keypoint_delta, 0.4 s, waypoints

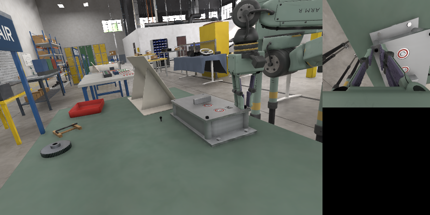R 238 185 537, 0 100 0, -100 0 -3, 19. Base. Camera 1139, -4 30 95, 99 12 0

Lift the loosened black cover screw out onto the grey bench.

R504501497486499469517499533 B500500500
